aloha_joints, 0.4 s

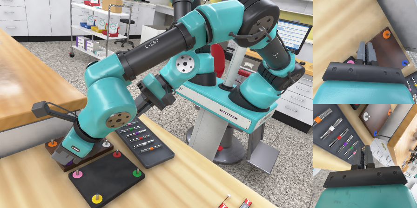R joints -28 50 119 -104 48 56, 623 25 93, 60 -26 -75, 67 -35 66, 7. L joints -12 66 64 1 26 -38, 843 32 35, 39 -40 -83, -71 -70 0, 5. Camera 984 403 403, -67 -57 -47, -70 69 17
[-0.213, 1.145, 1.125, 0.015, 0.459, -0.665, 0.06, -0.482, 0.870, 2.083, -1.815, 0.846, 0.981, 0.07]

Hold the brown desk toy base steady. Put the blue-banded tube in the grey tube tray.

[-0.212, 1.149, 1.124, 0.017, 0.459, -0.666, 0.00, -0.515, 0.905, 2.083, -1.860, 0.914, 0.754, 0.00]
